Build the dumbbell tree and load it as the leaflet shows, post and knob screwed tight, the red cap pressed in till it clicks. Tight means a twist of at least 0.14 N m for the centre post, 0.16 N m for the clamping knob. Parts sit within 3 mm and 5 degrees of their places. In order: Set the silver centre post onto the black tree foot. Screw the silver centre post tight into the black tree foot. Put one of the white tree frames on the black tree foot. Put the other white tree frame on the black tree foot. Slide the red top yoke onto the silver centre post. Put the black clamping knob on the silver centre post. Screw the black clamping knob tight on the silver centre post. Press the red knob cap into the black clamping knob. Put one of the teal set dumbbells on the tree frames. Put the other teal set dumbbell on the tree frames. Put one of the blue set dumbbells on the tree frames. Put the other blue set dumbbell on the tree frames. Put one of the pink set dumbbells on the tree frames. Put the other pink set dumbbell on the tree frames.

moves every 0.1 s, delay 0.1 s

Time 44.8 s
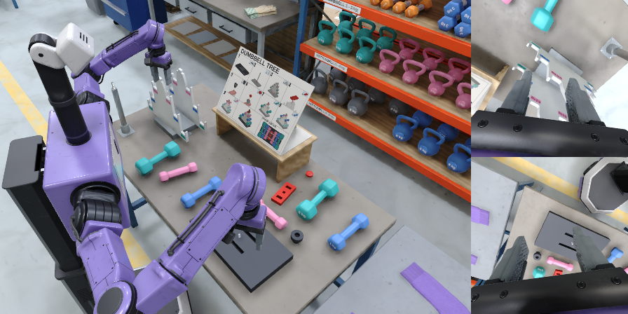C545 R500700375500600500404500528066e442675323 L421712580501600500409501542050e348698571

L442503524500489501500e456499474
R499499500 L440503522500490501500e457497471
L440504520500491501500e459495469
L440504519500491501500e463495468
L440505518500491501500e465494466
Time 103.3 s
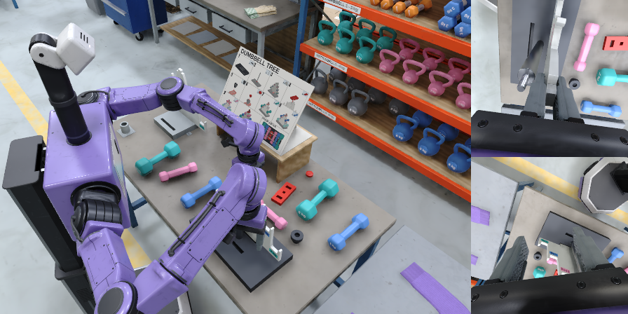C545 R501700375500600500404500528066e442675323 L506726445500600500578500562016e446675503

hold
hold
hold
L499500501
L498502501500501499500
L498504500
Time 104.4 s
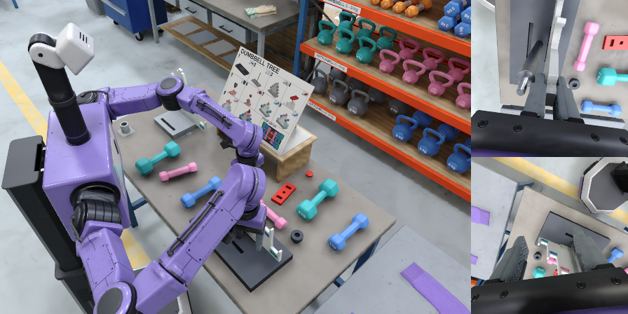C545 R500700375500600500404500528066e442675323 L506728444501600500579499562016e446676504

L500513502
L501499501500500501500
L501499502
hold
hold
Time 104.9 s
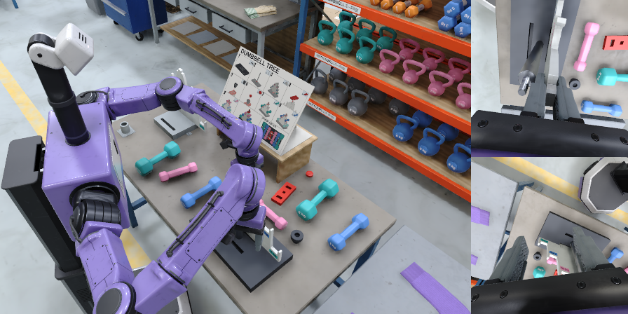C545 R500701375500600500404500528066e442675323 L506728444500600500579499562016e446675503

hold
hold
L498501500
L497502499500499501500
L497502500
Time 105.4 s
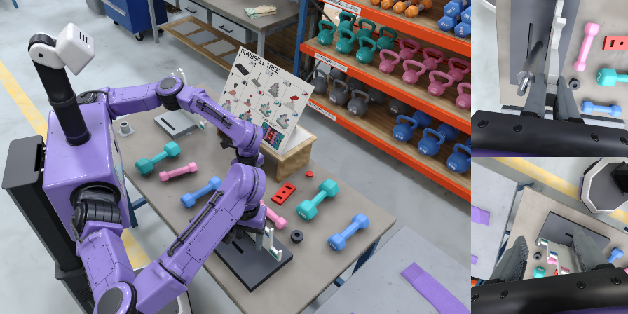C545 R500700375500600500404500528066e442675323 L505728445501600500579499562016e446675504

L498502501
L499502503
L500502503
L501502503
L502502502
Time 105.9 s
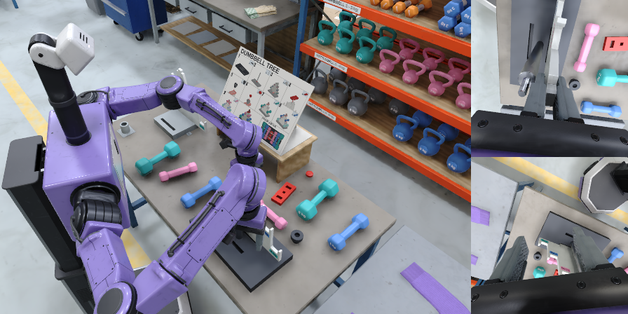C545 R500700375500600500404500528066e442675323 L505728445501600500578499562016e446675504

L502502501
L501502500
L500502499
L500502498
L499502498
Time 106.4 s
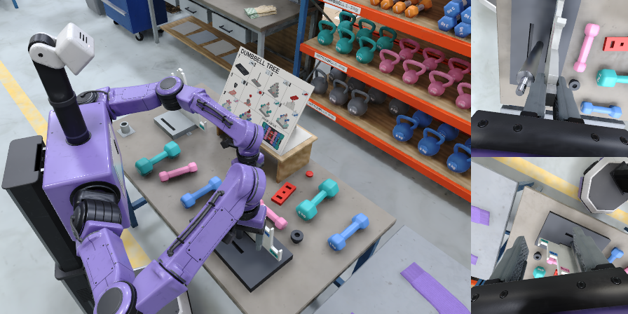C545 R500700375500600500404500528066e442675323 L506728445500600500578500562016e446675503

L499502498
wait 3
L500504499
L500505500
L501507500
L501509500
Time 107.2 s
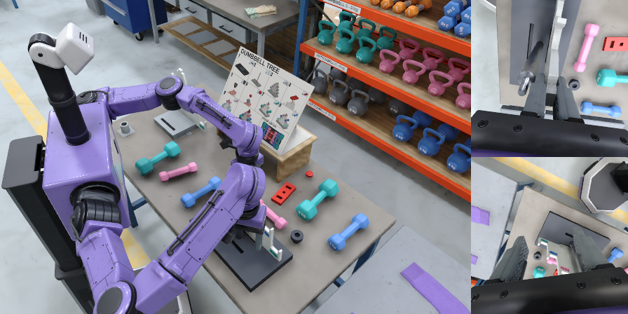C545 R500700375500600500404500528066e442675323 L505728445500600501578499562016e446675503

L501512500
L501514500
L501516500
L502500500
hold
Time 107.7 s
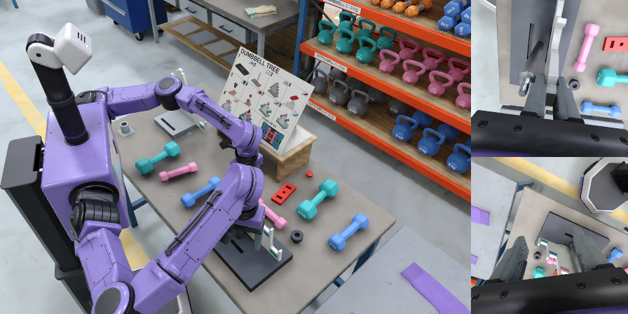C545 R500700375500600500404500528066e442675323 L505728444501600501578499562016e446675503

hold
L500500500500500500500
hold
hold
hold
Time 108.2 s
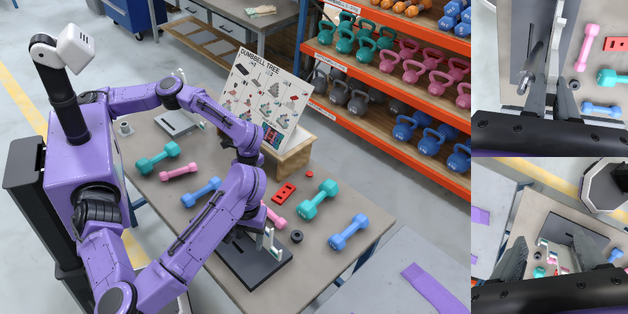C545 R500700375500600500404500528066e442675323 L505728445500600500578500562016e446674503

L500499500
L499498500499501501500
hold
L499499500
L499501500
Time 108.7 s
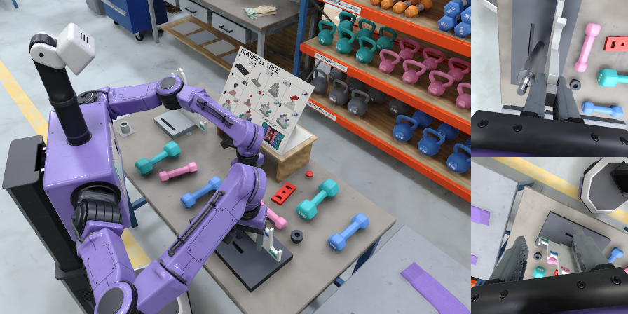C545 R501700375500600500404500528066e442675323 L505728445499600500579501562016e446674503

L499503500
L499505500
L499505500
L499506500
L499505500
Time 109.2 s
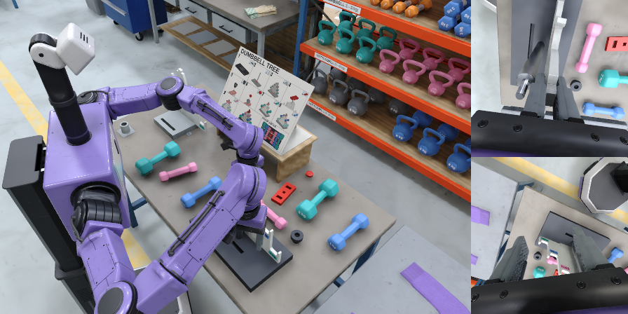C545 R501700375500600500404500528066e442675323 L505730444499600500579501562016e446675504

L499505500
L499505500
L499505500
L500504501
hold
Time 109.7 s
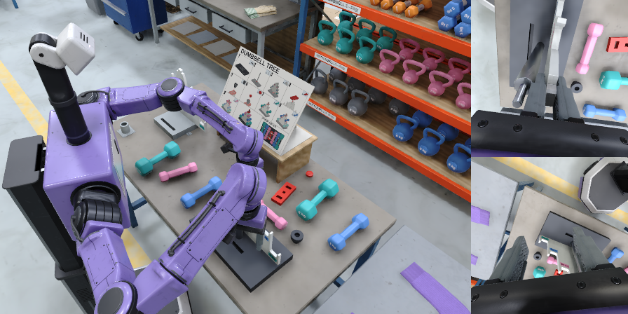C545 R501700375500600500404500528066e442675323 L505733444499600500579501562016e446676504

hold
L499503500
hold
hold
L500504501500500500510
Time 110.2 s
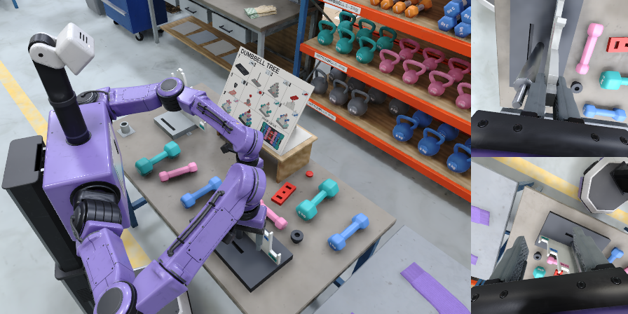C545 R500700375500600500404500528066e442675323 L505733444500600500579501562016e446676504

L501504502500500500505
hold
hold
hold
hold
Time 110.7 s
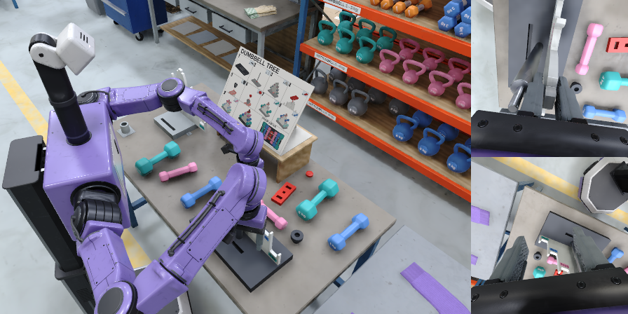C545 R501700375500600500404500528066e442675323 L506734445500600500579500562021e446677504

hold
L500486500e499497500
L500472500
L500458500
L498454504
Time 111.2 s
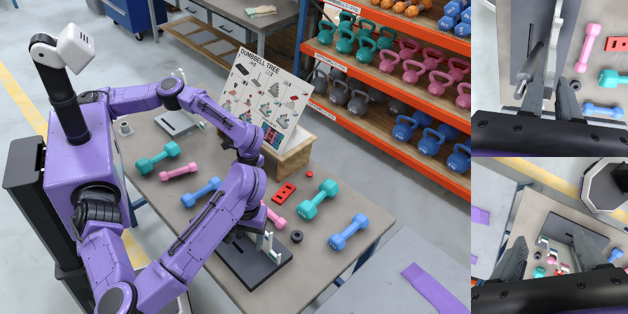C545 R501700375500600500404500528066e442675323 L506728445500600500579501562021e446676504

L493459518e494479516
L486469535e492483539
L480483550e489488556
L477493559500499500519e484492563
L475500562e480496563
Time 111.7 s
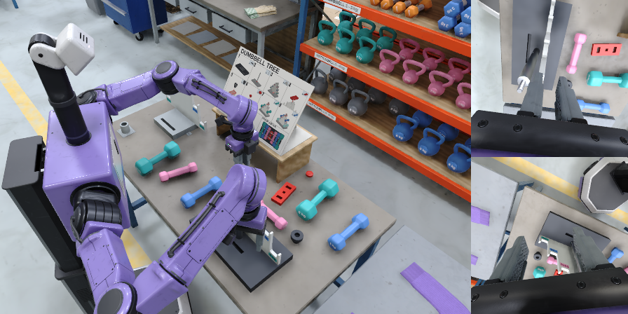C545 R501701375500600500404500528066e442675323 L501713457500600500579500562021e443667514

L474501561500500501500e476499560
L474501560e473501556
L474501560e470503552
L474502561e466504549
L474502562e464506545
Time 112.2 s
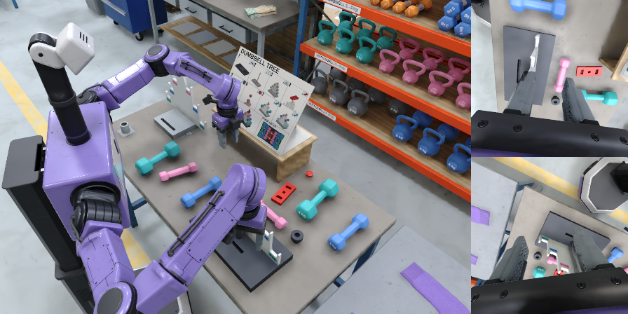C545 R501700375500600500404500528066e442675323 L490713485501600499579500562040e432666542

L474502562e461507542
L474501561e460508538
L475501561e457509535
L475501561e457511531
L474502561501499501500e457512527
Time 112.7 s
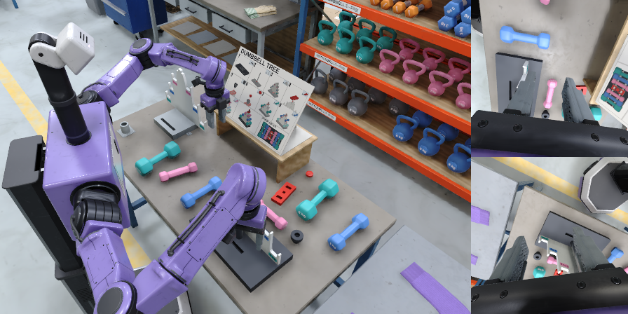C545 R501700375500600500404500528066e442675323 L479713512500600499579500562040e414670561

L474502561e456513524
L474502562
L475502562
L475502561
L474502561
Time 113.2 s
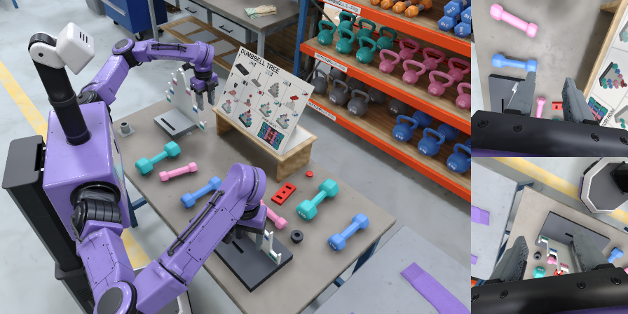C545 R500700375500600500404500528066e442675323 L468714540500600499578500563040e395675572

L474501561
L474501561
L475501561501500500500
L475502561
L474502561
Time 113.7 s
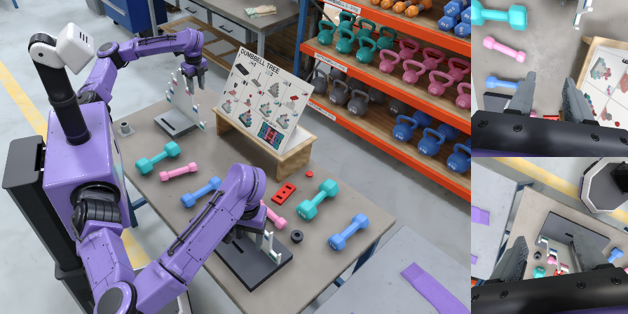C545 R500700375500600500404500528066e442675323 L458714567501600499578500563040e378680576

L474502561
L474501561
L475501561
L475501561
L475501561
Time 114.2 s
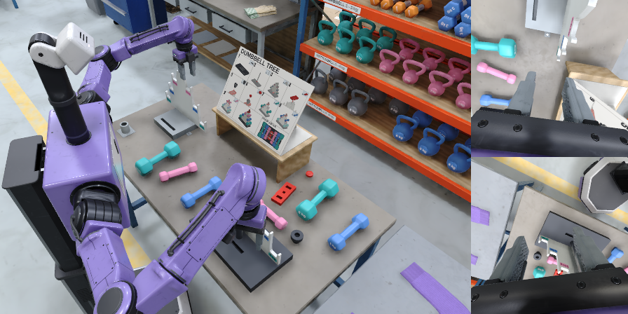C545 R500700375500600500404500528066e442675323 L447714595500600499578500562040e369683576

L475501561
L475502559
L479507548e505502502
L485511535e504505501
L492510519
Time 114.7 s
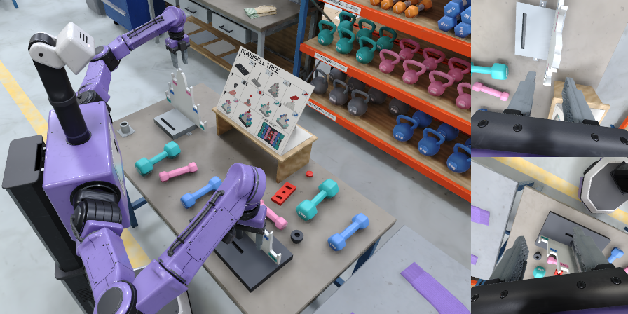C545 R500700375500600500404500528066e442675323 L437716620500600499578500563040e369683576

hold
L500501502
L500500500
hold
L500501500
L500507501
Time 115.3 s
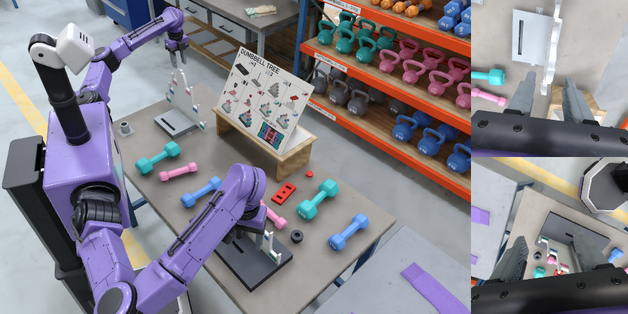C545 R500700375500600500404500528066e442675323 L435718624500600500578500563040e370685576

L500514501
L500519500
L500520500
L500520500
L500520500
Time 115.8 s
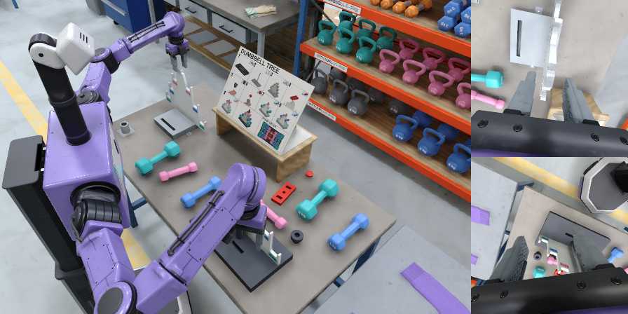C545 R501700375500600500404500528066e442675323 L436724624500600500578500563040e368686576

L500520500
L500519500
L500513500
hold
hold
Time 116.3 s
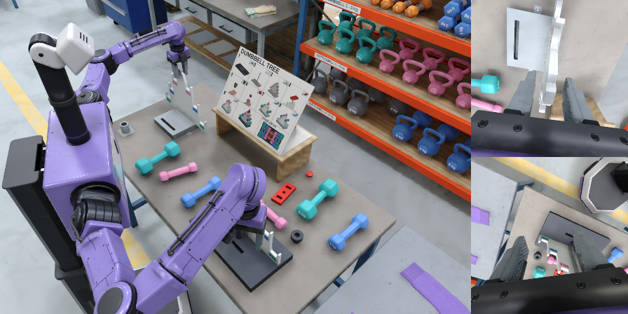C545 R500700375500600500404500528066e442675323 L436732624500600500578500563040e367687576

hold
L500500500500499500460
L500500500
hold
hold
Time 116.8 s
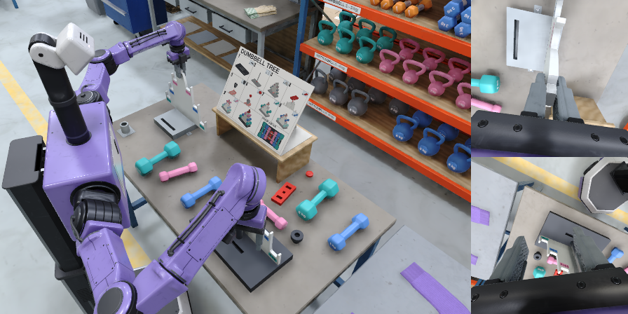C545 R500700375500600500404500528066e442675323 L436733624500600500578500563016e367687576

L500498500
L500491500
L500482500
L500475499
L500473498
L500480499
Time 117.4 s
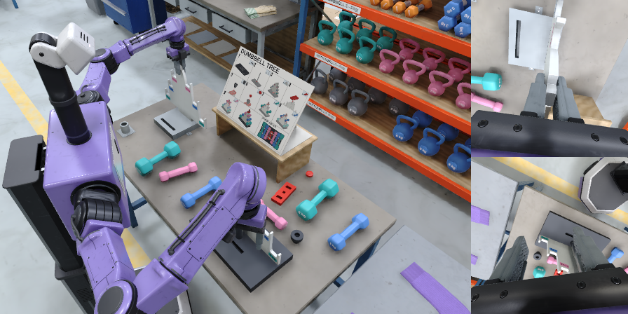C545 R501700375500600500404500528066e442675323 L435727624500600500577501563016e368686576

hold
hold
hold
hold
hold
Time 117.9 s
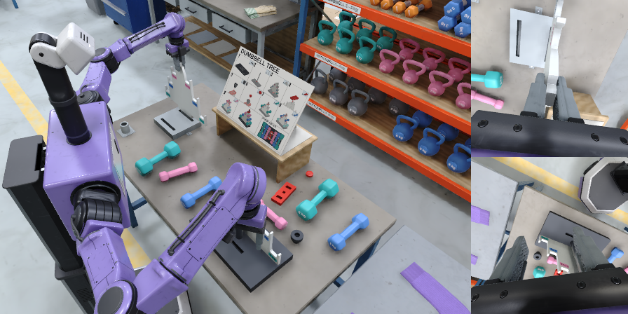C545 R501700375500600500404500528066e442675323 L436724624500600500577500563016e369686576

hold
L500497498
L499497498
hold
hold
L500498498
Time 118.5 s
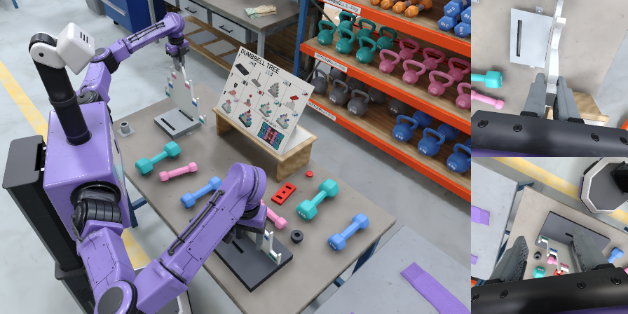C545 R501700375500600500404500528066e442675323 L435723624500600500577500563016e368686576

hold
hold
L498493488
L497487474
L495480458
